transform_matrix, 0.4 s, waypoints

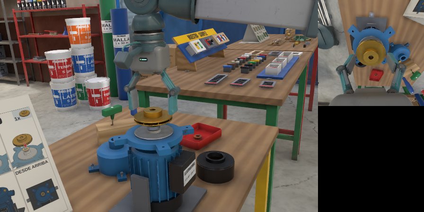R 820 167 246, 0 0 -100, 100 7 0, 82. Base. Camera 490 680 451, 50 -81 -31, -86 -51 -5
matrix: -0.075 0.997 0.001 0.820 0.997 0.075 -0.001 0.167 -0.001 0.001 -1.000 0.246; gripper: 0.082
base: 0.000 0.000 0.000

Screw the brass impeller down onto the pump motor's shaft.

matrix: -0.890 0.456 -0.003 0.820 0.456 0.890 -0.001 0.167 0.002 -0.002 -1.000 0.246; gripper: 0.093
